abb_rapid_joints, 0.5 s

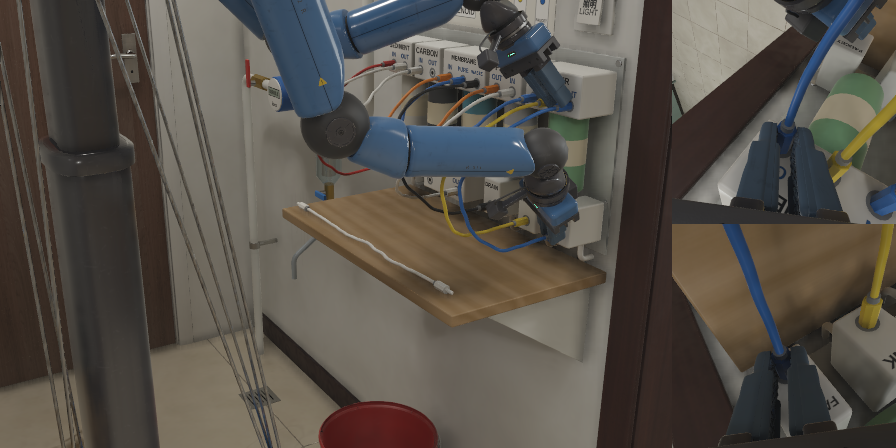R joints 20 11 75 34 -65 -21, 582 -278 85, 51 36 -78, 1 91 42, 13. L joints -45 39 72 -5 -74 52, 581 -268 313, 49 -36 -80, 0 91 -41, 13. Torso joints 805. Base. Camera -397 -1253 590, 46 82 -34, 87 -50 -2
T_ROB_R: MoveAbsJ [20.0,10.8,74.6,34.2,-65.4,-21.5], vmax, fine, tool0;
T_ROB_R: g_MoveTo 12.8;
T_ROB_L: MoveAbsJ [-45.4,39.1,71.7,-5.5,-74.0,51.6], vmax, fine, tool0;
T_ROB_L: g_MoveTo 13.3;
Set_torso [804.8];
Set_base [0.0,0.0,0.0];

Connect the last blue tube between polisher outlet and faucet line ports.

T_ROB_R: MoveAbsJ [20.3,10.0,76.1,34.2,-66.6,-21.7], vmax, fine, tool0;
T_ROB_R: g_MoveTo 0.0;
T_ROB_L: MoveAbsJ [-46.0,37.4,74.9,-6.1,-74.8,52.2], vmax, fine, tool0;
T_ROB_L: g_MoveTo 0.0;
Set_base [1.6,-0.3,0.1];
